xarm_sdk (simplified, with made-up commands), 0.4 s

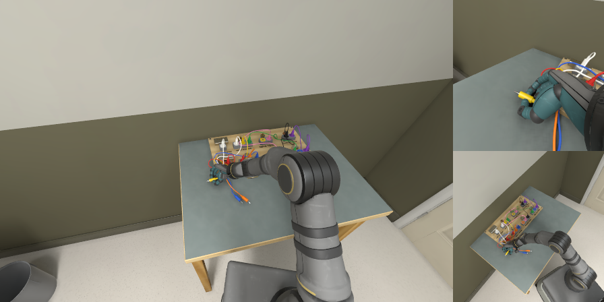R 471 299 3, -29 48 -83, 85 52 0, 3, tips 15 26 90, 16 46 91, 5 37 58. Base. Camera 20 171 654, 69 10 -71, 15 -99 0
arm.set_servo_cartesian([471.4, 299.5, 2.5, 180.0, -34.0, 121.4])
arm.set_gripper_position(32)
arm.move_thumb(14.6, 25.8, 90.4)
arm.move_index(15.7, 45.6, 91.4)
arm.move_middle(5.2, 37.3, 58.1)
base.move(0.0, 0.0, 0.0)

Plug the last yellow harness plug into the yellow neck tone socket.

arm.set_servo_cartesian([470.5, 299.0, 18.1, 180.0, -34.2, 121.4])
arm.set_gripper_position(0)
arm.move_thumb(14.7, 31.2, 88.0)
arm.move_index(16.7, 39.5, 87.3)
arm.move_middle(5.2, 37.4, 55.2)
base.move(0.0, 0.1, 0.0)
